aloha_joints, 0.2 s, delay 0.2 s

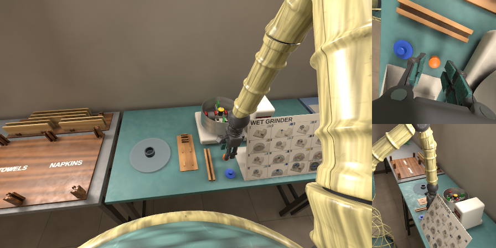R joints 130 9 -1 123 -37 -8 -62, 581 -273 915, 0 1 -100, 100 2 0, 46. Torso joints 767. Base. Camera 130 -10 1616, 69 -8 -72, -12 -99 0
[2.272, 0.164, -0.013, 2.152, -0.645, -0.145, -1.090, 0.41, 0.767, 0.000, 0.000, 0.000]

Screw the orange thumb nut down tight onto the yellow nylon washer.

[2.256, 0.174, -0.006, 2.142, -0.720, -0.148, -1.170, 0.41, 0.767, 0.000, 0.000, 0.000]
